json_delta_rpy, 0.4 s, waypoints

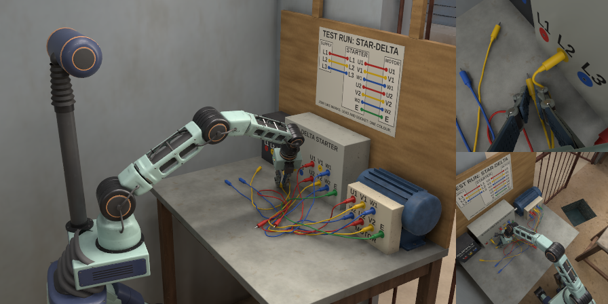R 684 242 24, 9 49 -86, 98 -19 -1, 13. Base. Camera -121 -1508 949, 29 87 -38, 95 -32 -1

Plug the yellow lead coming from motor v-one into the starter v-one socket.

{"arm": {"position": {"x": -10.8, "y": -0.6, "z": 16.0}, "grip": 0.00}, "base": {"forward": 0.2, "left": 0.1, "turn_left": 0.0}}
